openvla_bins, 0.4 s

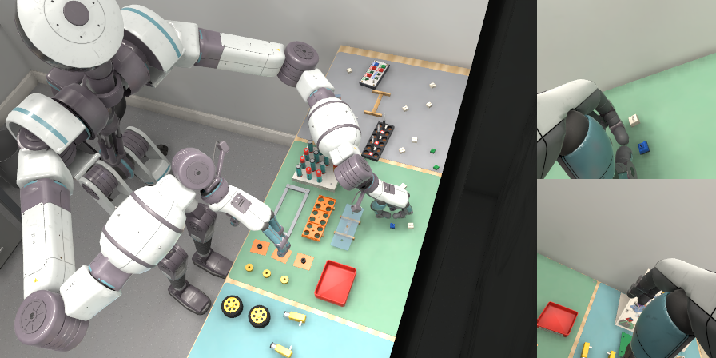R -23 131 1322, 14 56 81, 83 38 -40, 119, tips 21 -14 152, 30 130 154, 6 130 155. L 385 117 1725, 13 56 82, -99 6 12, 0, tips 24 -46 133, 27 -71 135, 9 -54 92. Base. Camera 1558, -14 -56 -82

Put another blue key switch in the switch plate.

128 128 128 128 128 128 255 128 128 128 128 128 128 128 128 128 132 146 133 129 129 125 0 128 128 128 128 128 128 128 128 128 128 128 128
